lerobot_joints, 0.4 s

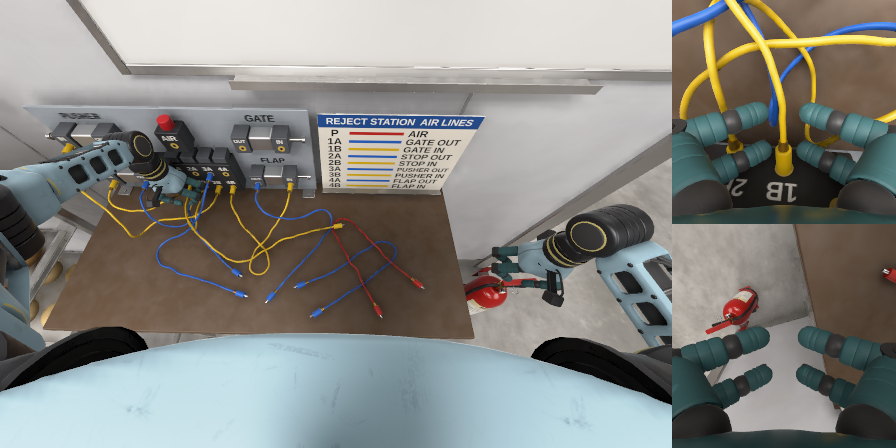R joints -38 51 25 131 55 -95 -55, 288 -385 131, 0 0 -100, 29 96 0, 20, tips 19 -18 109, 19 18 109, -19 18 109, -19 -18 109. L joints 68 53 -96 54 101 -61 -95, 520 441 50, 3 -11 -99, 3 99 -11, 21, tips 19 19 109, 19 -19 110, -19 -18 109, -19 19 109. Torso joints 835. Base. Head 1 62. Camera 117 2 676, 47 1 -88, 2 -100 0
{"right_j1.pos": -38.2, "right_j2.pos": 50.8, "right_j3.pos": 25.3, "right_j4.pos": 130.8, "right_j5.pos": 55.1, "right_j6.pos": -95.5, "right_j7.pos": -55.4, "right_grip.pos": 18, "right_thumb_x.pos": 18.6, "right_thumb_y.pos": -17.9, "right_thumb_z.pos": 109.1, "right_index_x.pos": 18.6, "right_index_y.pos": 17.9, "right_index_z.pos": 108.9, "right_middle_x.pos": -18.6, "right_middle_y.pos": 17.9, "right_middle_z.pos": 108.9, "right_ring_x.pos": -18.6, "right_ring_y.pos": -17.8, "right_ring_z.pos": 109.0, "left_j1.pos": 67.6, "left_j2.pos": 53.3, "left_j3.pos": -96.2, "left_j4.pos": 53.8, "left_j5.pos": 100.8, "left_j6.pos": -60.8, "left_j7.pos": -94.9, "left_grip.pos": 19, "left_thumb_x.pos": 18.6, "left_thumb_y.pos": 18.7, "left_thumb_z.pos": 109.4, "left_index_x.pos": 18.6, "left_index_y.pos": -18.9, "left_index_z.pos": 109.5, "left_middle_x.pos": -18.6, "left_middle_y.pos": -18.2, "left_middle_z.pos": 109.2, "left_ring_x.pos": -18.6, "left_ring_y.pos": 18.7, "left_ring_z.pos": 109.2, "t1.pos": 834.7, "forward.pos": 0.0, "left.pos": 0.0, "turn_left.pos": 0.0, "pan.pos": 1.3, "tilt.pos": 61.8}

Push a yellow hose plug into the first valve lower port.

{"right_j1.pos": -38.3, "right_j2.pos": 50.8, "right_j3.pos": 25.4, "right_j4.pos": 130.8, "right_j5.pos": 55.0, "right_j6.pos": -95.4, "right_j7.pos": -55.5, "right_grip.pos": 18, "right_thumb_x.pos": 18.6, "right_thumb_y.pos": -18.4, "right_thumb_z.pos": 108.6, "right_index_x.pos": 18.6, "right_index_y.pos": 18.2, "right_index_z.pos": 109.1, "right_middle_x.pos": -18.6, "right_middle_y.pos": 18.2, "right_middle_z.pos": 109.1, "right_ring_x.pos": -18.6, "right_ring_y.pos": -18.3, "right_ring_z.pos": 109.1, "left_j1.pos": 72.2, "left_j2.pos": 58.9, "left_j3.pos": -98.0, "left_j4.pos": 62.6, "left_j5.pos": 99.4, "left_j6.pos": -63.0, "left_j7.pos": -91.1, "left_grip.pos": 18, "left_thumb_x.pos": 18.6, "left_thumb_y.pos": 18.1, "left_thumb_z.pos": 109.4, "left_index_x.pos": 18.6, "left_index_y.pos": -18.1, "left_index_z.pos": 109.5, "left_middle_x.pos": -18.6, "left_middle_y.pos": -18.2, "left_middle_z.pos": 109.5, "left_ring_x.pos": -18.6, "left_ring_y.pos": 19.2, "left_ring_z.pos": 109.2, "t1.pos": 835.0, "forward.pos": 0.0, "left.pos": 0.0, "turn_left.pos": 0.0, "pan.pos": 1.2, "tilt.pos": 61.8}
